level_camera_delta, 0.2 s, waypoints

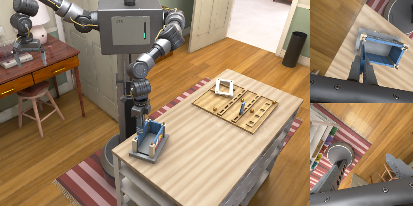R -588 696 1211, 0 100 0, -99 0 -13, 110. L -41 899 1014, 0 100 0, 38 0 92, 8. Base. Camera 1141, 2 61 79, 100 -3 0

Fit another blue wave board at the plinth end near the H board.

R499500501 L499502501499499500492 B500500500
